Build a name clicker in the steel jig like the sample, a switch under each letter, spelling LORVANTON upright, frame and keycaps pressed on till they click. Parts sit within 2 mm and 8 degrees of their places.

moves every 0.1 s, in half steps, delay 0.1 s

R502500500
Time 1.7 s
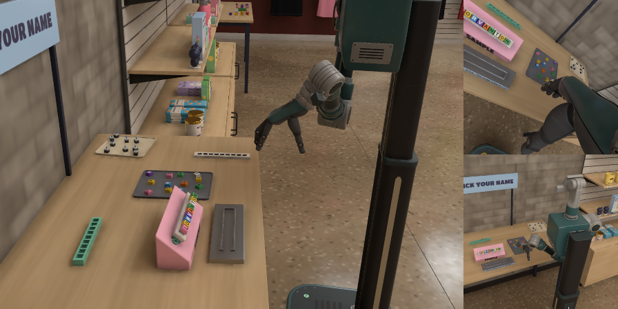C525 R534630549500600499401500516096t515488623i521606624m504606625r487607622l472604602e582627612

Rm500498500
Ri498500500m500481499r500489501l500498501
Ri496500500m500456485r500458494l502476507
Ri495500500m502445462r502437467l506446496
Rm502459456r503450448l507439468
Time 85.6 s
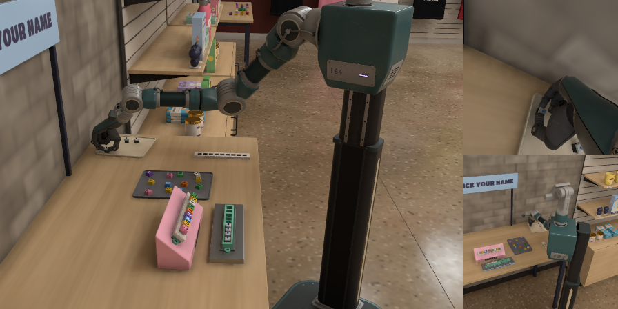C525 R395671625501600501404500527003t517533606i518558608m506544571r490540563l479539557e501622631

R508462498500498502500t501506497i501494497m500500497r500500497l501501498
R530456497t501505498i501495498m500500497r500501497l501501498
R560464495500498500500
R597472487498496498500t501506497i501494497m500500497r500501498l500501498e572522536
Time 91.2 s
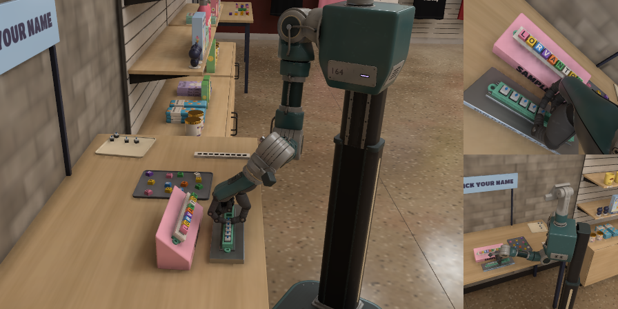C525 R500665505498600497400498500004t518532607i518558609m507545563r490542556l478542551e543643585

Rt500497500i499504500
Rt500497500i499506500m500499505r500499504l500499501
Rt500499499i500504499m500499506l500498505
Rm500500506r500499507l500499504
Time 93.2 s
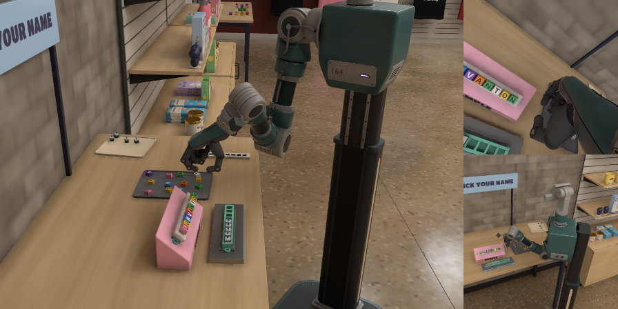C525 R481641532498600497400498510010t518529607i518565608m507544574r490540566l479539560e533642591

R420498610502510500500e474494573
R420504612500510500500e484494571
R420506612500512500500e487492569
R422508612502512500500e491488566
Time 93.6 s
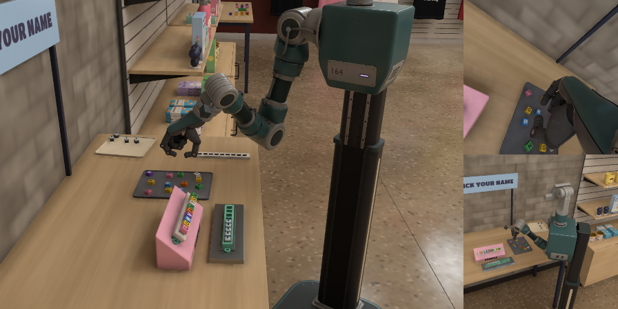C525 R464641554499600498401499517010t518529607i518565608m507544574r490540566l479539560e528641605

R422510610502512500500e491486560
R422514610502512500500e491486556
R422516610500512502500e489486552
R420518610500510502500
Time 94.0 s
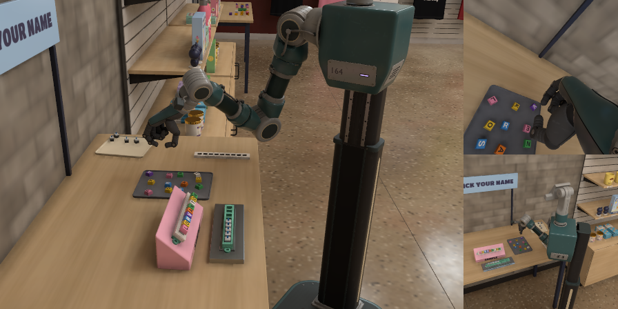C525 R448644576499600499403500525010t518529607i518565608m507544574r490540566l479539560e526639617

R420518612500510500500
R422520610502512500500
R422520610502512502500
R423522608502512502500e472476533
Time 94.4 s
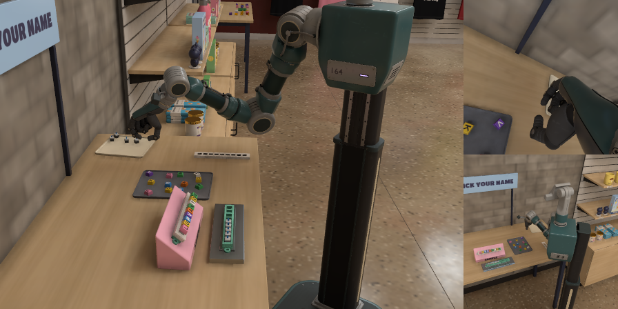C525 R432648598500600499405500532010t518529607i518565608m507544574r490540566l479539560e523635625

R423524608502512500500
R422526610502512500500
R422528610502510500500
R423528608500510502500
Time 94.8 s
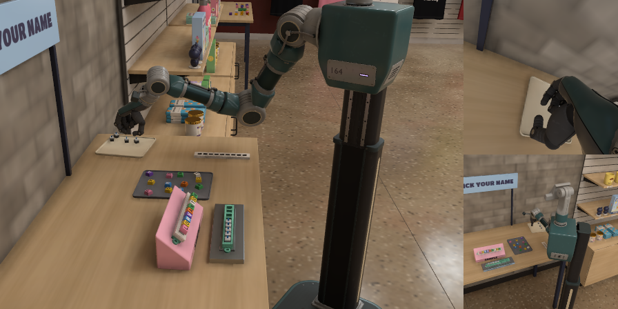C525 R416653620500600500408500539010t518529607i518565608m507544574r490540566l479539560e517631631

R423530608502512502500
R427532603502512502500
R433532595502510500500
R446532577502508500500
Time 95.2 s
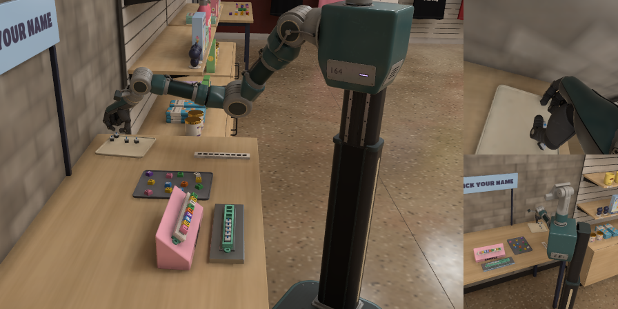C525 R401660641500600499411501546010t518529607i518565608m507544574r490540566l479539560e506624633

R461528558502506502500
R478520535502504502500
hold
hold
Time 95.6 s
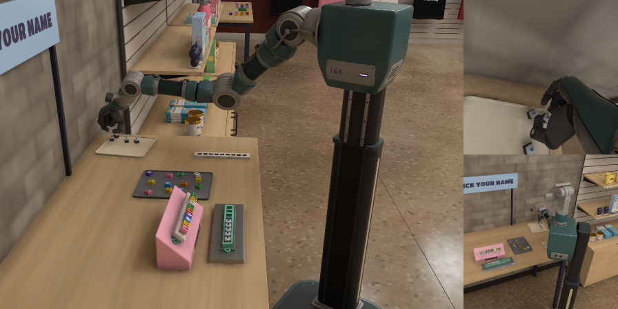C525 R393665652500600500413501549010t518529607i518565608m507544574r490540566l479539560e498618634

R502500498
hold
hold
hold
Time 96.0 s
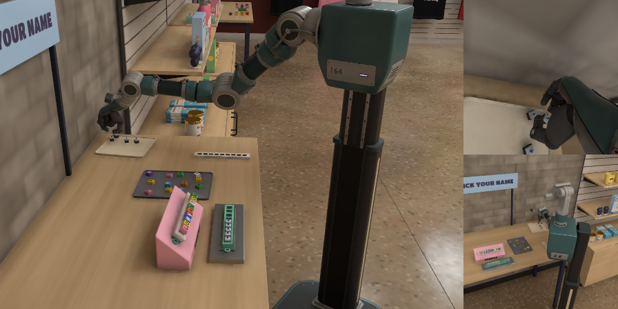C525 R393665652500600500413500549010t518529607i518565608m507544574r490540566l479539560e498617634

R504498498
R504496498
R504490498
R502486498500510500500
R504488498500526500500
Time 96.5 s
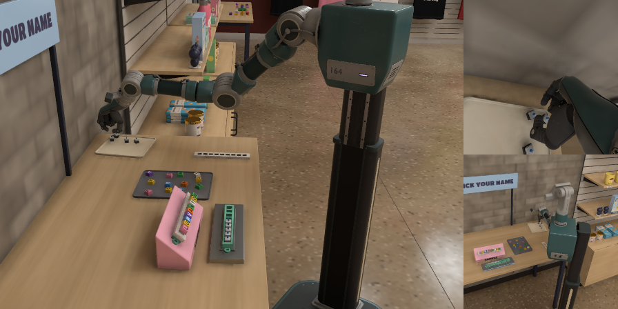C525 R393664652500600500413500549010t518529607i518565608m507544574r490540566l479539560e498618634

R506494498500548500500
R506500496500564500500
R506504496500572500500
R506504496500570500500
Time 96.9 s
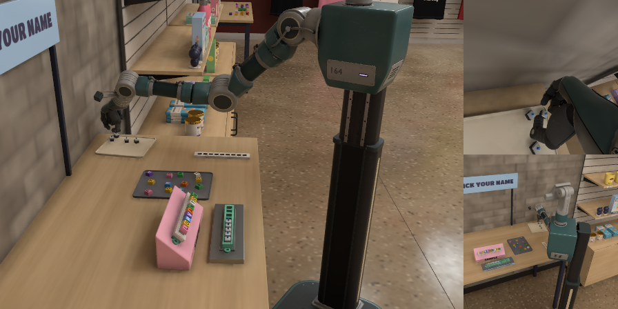C525 R394664651500600500435500576010t518529607i518565608m507544574r490540566l479539560e495618629

R506504498502558500500
R506504498502544500500
R506502500500528500500
R506500500500514500500
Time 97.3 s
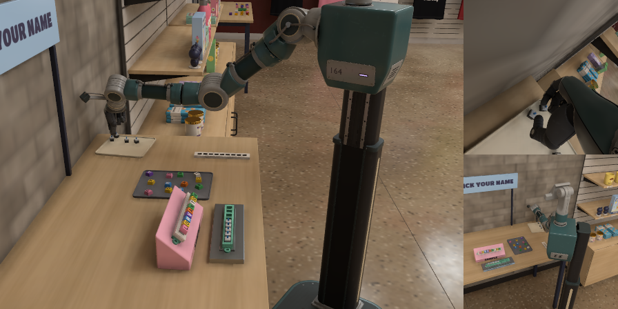C525 R394665651500600500467500594010t518529607i518565608m507544574r490540566l479539560e488614621

R504498500
hold
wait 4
R506498500
hold
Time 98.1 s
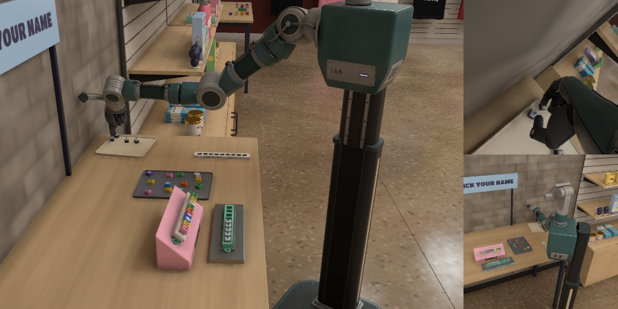C525 R394665651500600500470500595010t518529607i518565608m507544574r490540566l479539560e486613620

hold
hold
R500512498
R496526496500498500500
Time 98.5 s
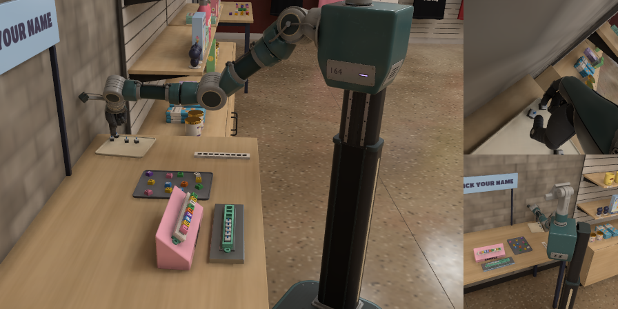C525 R394665651500600500470500595010t518529607i518565608m507544574r490540566l479539560e486613620

R496528496
R500520500500498500500
hold
R506502500
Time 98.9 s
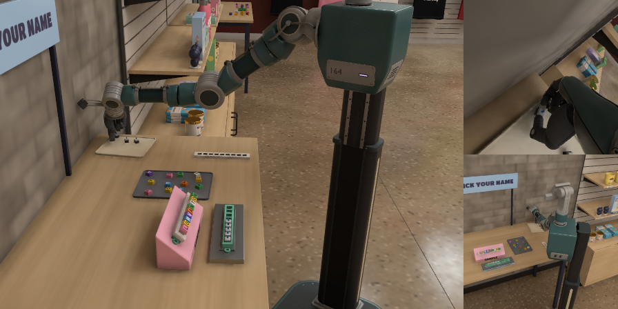C525 R393671650501600500469500595010t518529607i518565608m507544574r490540566l479539560e485612618

hold
hold
hold
Rt500505500i500495500
R504498500500502500500
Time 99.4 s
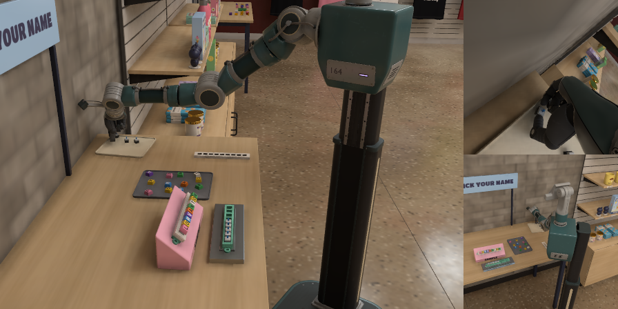C525 R393671650501600500469500595010t518529607i518565608m507544574r490540566l479539560e485612618

Ri501495500
Ri501495500
R504496500t500499500i500499500
Rt500499499i500498499l500500499
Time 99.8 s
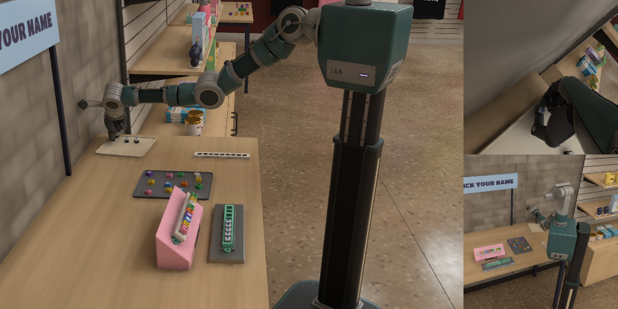C525 R393671650501600500470500595003t518534607i519559608m507544574r490540566l479539560e485612618

Rt500501498i500497498m500500497r500500497l500500498
R504498500t500502498l500500497
Rt501504498i501496498m500500497r500500497
R504494500t501505498i501495498m500500497r500500497l501501497
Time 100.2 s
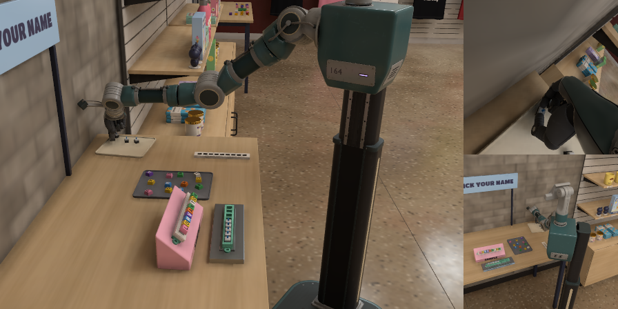C525 R393671650501600500470500595003t518533606i518558608m507544571r491540563l479539557e485612618

R504478500t500505498m500500497
R504458500500498500500t500506497i501494497m500500497r499500497l501501498
R504440500i501493497m500500497r499500497l500500498
R506426500e499492518
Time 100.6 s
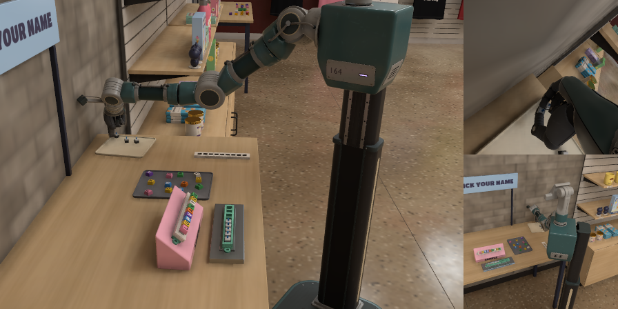C525 R393666650501600500469500595003t518533606i518558608m507544568r490540560l479540555e485612619

R504406498m500500497r500501497l500500498
R504388498
R504386498
R504396500m500501498r500501499l500501499
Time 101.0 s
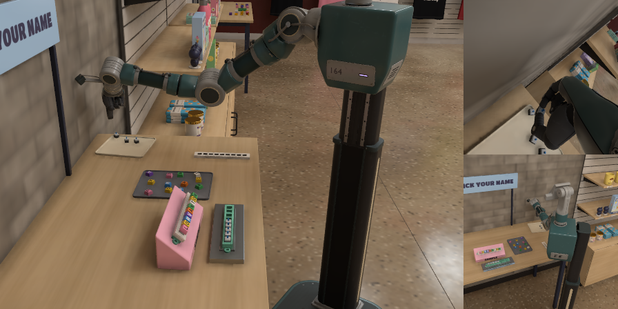C525 R393647650500600501469500595003t518534606i518558608m507544564r490541557l479540552e485611622

R504420500
R502440500
R504468500t500506498r500501499l500501499
R504486500
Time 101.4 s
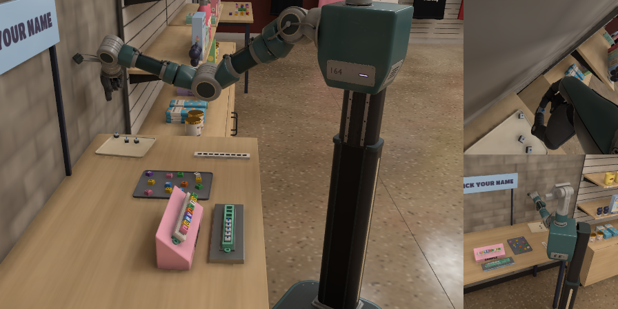C525 R393632650501600500469500595003t518534606i518558608m507545563r490542557l478541551e482607623

R504498500
hold
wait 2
R502496496
R498494490500498502500
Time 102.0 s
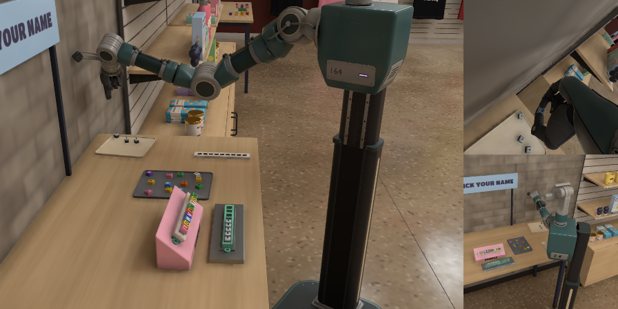C525 R393632650501600500469500595003t518533607i518558608m507545563r490542556l478542551e482606624

R497492480500496502500e494492500
R493490472500494500500e490488500
R492486464500494500500e486484495
R488484453498494500500e484482491
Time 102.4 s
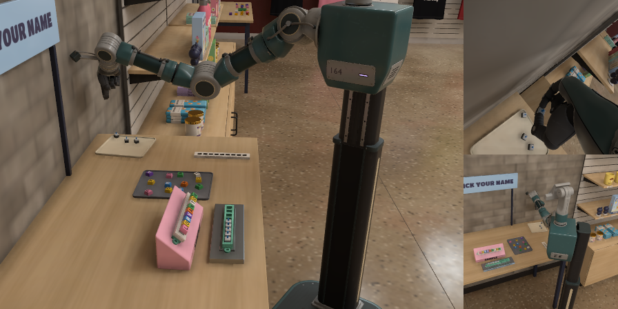C525 R392630646500600500466500594003t518533607i518558608m507545563r490542556l478542551e481606623

R487484443498492500500e485482489
R487482435500490500500e483482487
R488482425500488500500e483482483
R488480417500486502500e483482481
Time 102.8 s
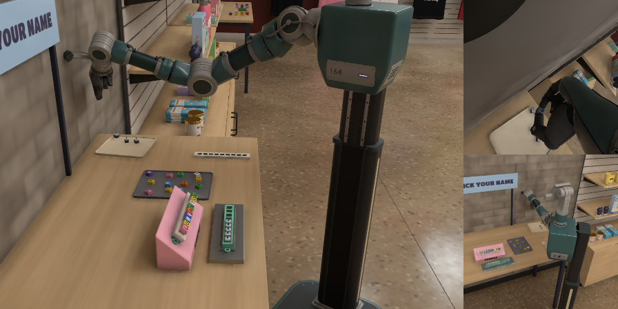C525 R388627634501600501461500592003t518533607i518558608m507545563r490542556l478542551e479603621

R491482407498484500500e483482477
R495484398498484500500e483482475
R502486386498482500500e483484473
R508488374500480502500e485488471
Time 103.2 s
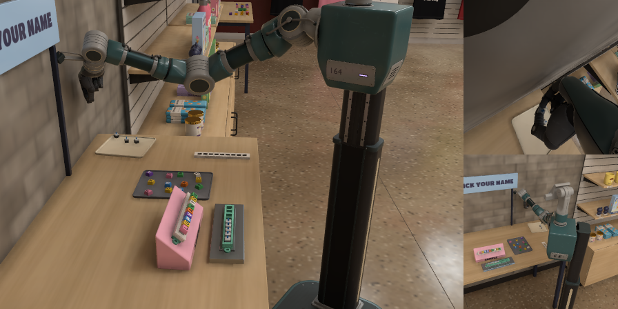C525 R386624614500600500451500587003t518533607i518558608m507545563r490542556l478542551e476600617

R517492363500476500500e487488469
R529500353498474500500e490494467
R546508344498472500500e494498468
R564520337498470500500e497502470
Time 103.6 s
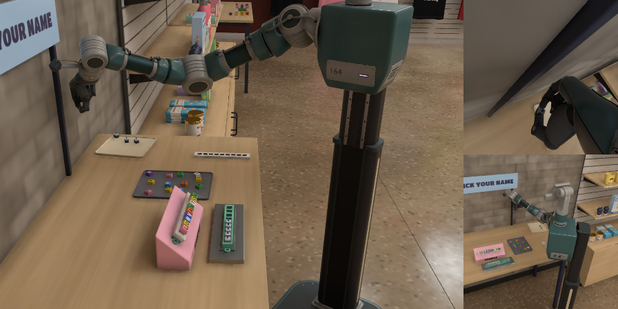C525 R390624586500600501438500578003t518533607i518558608m507545563r490542556l478542551e473598611

R582530336498468500500e499504472
R598538341498468500500e499506474
R608534345498468498500e498504466
R612524349498470498500e494498454
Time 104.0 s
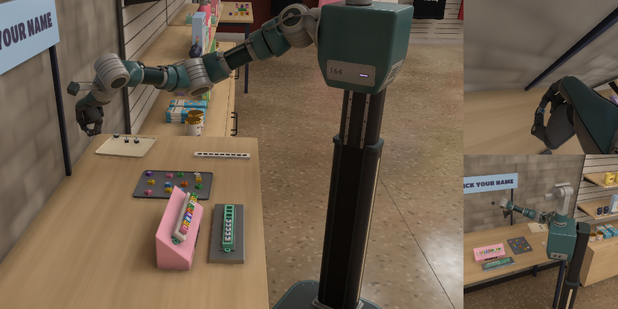C525 R406630554499600501422499563003t518533607i518558608m507545563r490542556l478542551e473599606

R614508349498472498500e493490440
R619496354498472500500e493484430
R625488360498472500500e494478424
R632486372498472498500e496474426
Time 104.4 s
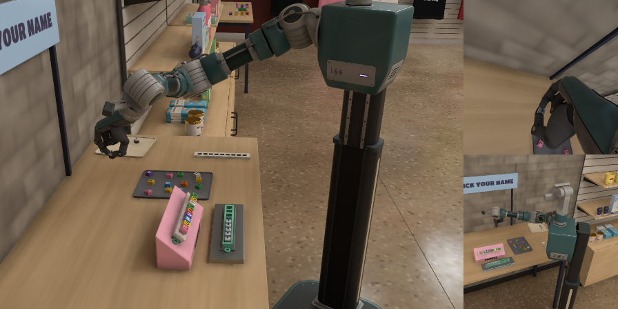C525 R429631525499600500412499547003t518533607i518558608m507545563r490542556l478542551e472597595

R638486389498472498500e496470428
R635486409498474498500e495464436
R628490430500476498500e495458444
R623492446500476498500e497456448
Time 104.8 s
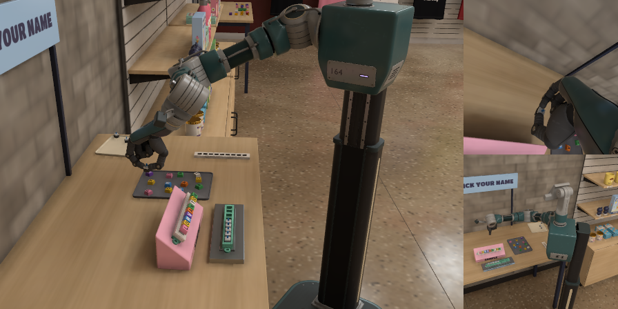C525 R455629504500600500405500530003t518533607i518558608m507545563r490542556l478542551e471592580

R630496458500476498500e501456448
R631500474498476500500e500458456
R619502492498478500500e500456464
R596506509500482498500e497458476
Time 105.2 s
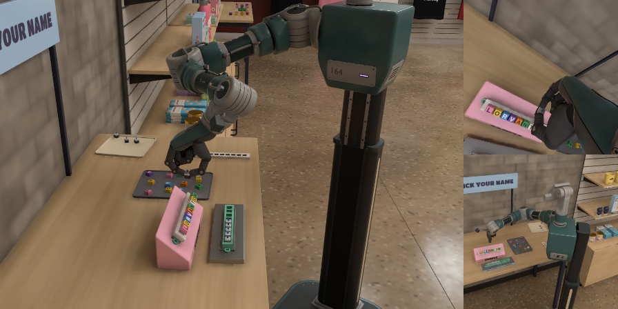C525 R480628497499600500401499514003t518533607i518558608m507545563r490542556l478542551e471583570

R575508520500486498500e495454484
R561510527500490498500e495454488
R548508532500492498500e494456494
R538508532500494498500e494466500
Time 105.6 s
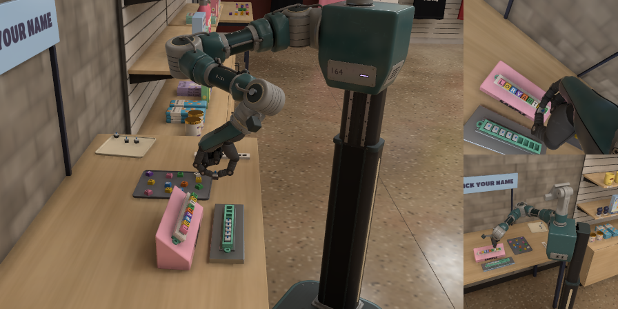C525 R494630501499600499400499505003t518533607i518558608m507545563r490542556l478542551e470574566

R528508533502494500500e494466502
R520506531e494470504
R515504527i502493495r499501500e494474506
R511502523500500498500e496482508
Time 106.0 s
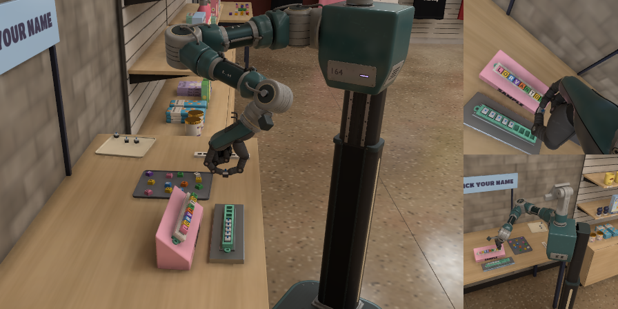C525 R499632507499600500400499501003t518533607i518558608m507545563r490542556l478542551e469567566

R507500516e496484508
R505500512e498486504
Re498496504
hold
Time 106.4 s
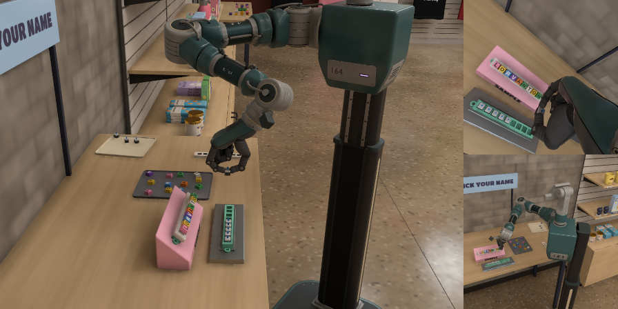C525 R500632510500600500400500501003t518533607i519558608m507545563r489543556l478542551e469564567

hold
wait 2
R504524500
R504552500500498500500
R504580500e508536490
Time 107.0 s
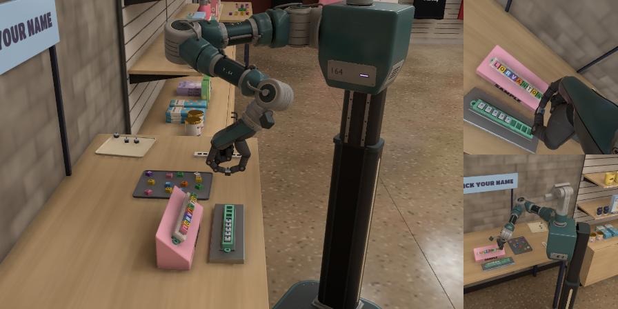C525 R500633510500600500400500501003t518533607i519558608m507545563r489543556l478542551e469565567

R504592498
R504594500
R504586500
R504568500
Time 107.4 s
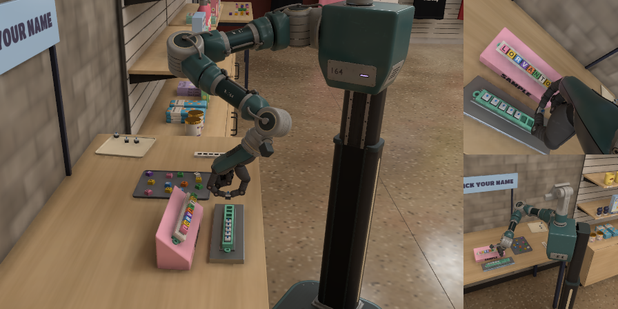C525 R500651510501600500400501500003t518533607i519558608m507545563r489543556l478542551e471574564

R504550500e508522492
R504526500
R502508500
hold
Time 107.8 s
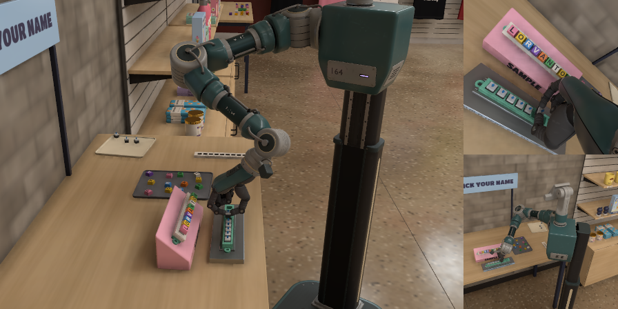C525 R501662510501600500400501500003t518533607i519558608m507545563r489543556l478542551e473579563

hold
hold
R502498500498500502500
R504500500496498504500
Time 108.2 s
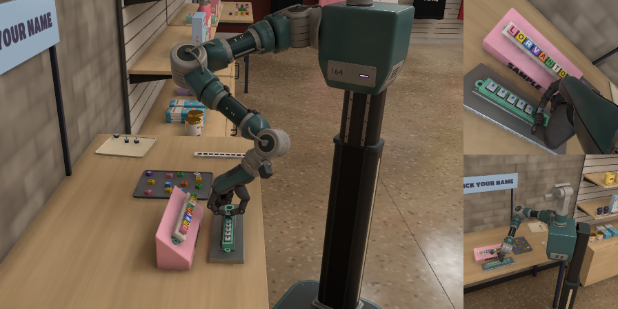C525 R501662510501600500400501500003t518533607i519558608m507545563r489543556l478542551e473579563

R506502502492498506500
R506502502
R504502502
R502506500
